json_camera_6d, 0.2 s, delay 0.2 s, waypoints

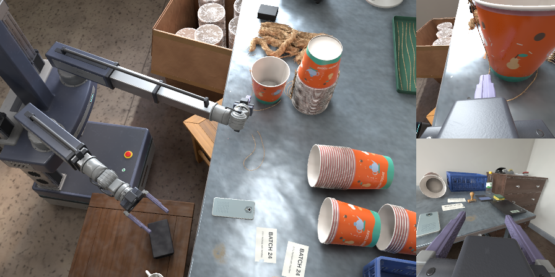R -179 286 1351, 79 57 -25, -62 70 -35, 80. L 177 -178 1705, 27 -45 85, 96 21 -19, 0. Camera 2199, -6 -49 -87
{"right": {"position": [-0.179, 0.286, 1.351], "rotation": [0.020, -0.433, -0.901, -0.619, 0.702, -0.351], "gripper": 0.080}, "left": {"position": [0.177, -0.178, 1.705], "rotation": [0.091, -0.867, -0.490, 0.960, 0.208, -0.189], "gripper": 0.000}}

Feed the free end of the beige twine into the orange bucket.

{"right": {"position": [-0.179, 0.286, 1.351], "rotation": [0.018, -0.434, -0.901, -0.619, 0.703, -0.351], "gripper": 0.080}, "left": {"position": [0.175, -0.166, 1.681], "rotation": [0.108, -0.822, -0.560, 0.938, 0.271, -0.216], "gripper": 0.000}}
